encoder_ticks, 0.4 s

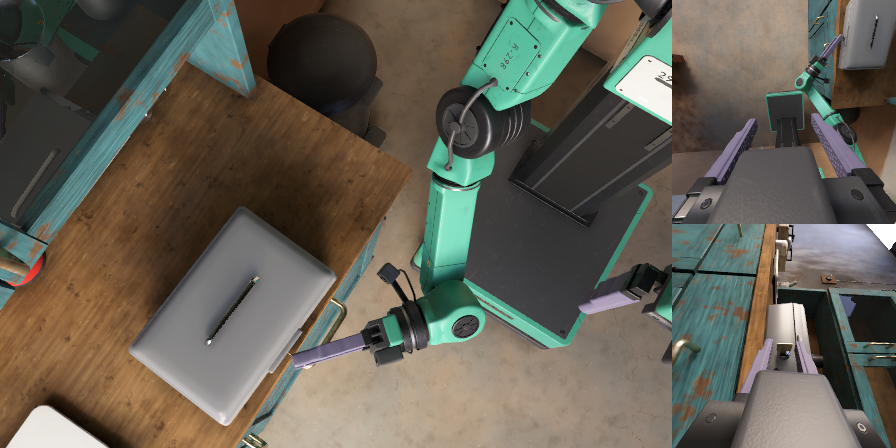R joints 26 11 -66 34 -64 -79 50, 557 -255 32, 76 -65 5, -7 0 100, 32. L joints 140 14 -98 87 138 -98 73, 390 -15 440, 0 0 -100, 0 -100 0, 80. Torso joints 801. Camera 555 -203 996, -19 -12 -98, -54 84 0
2340,2169,1293,2438,1319,1145,2622,32,3639,2204,937,3037,3618,936,2881,80,801

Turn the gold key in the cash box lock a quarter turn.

2337,2160,1292,2438,1315,1134,2619,32,3639,2204,937,3037,3618,936,2881,80,802
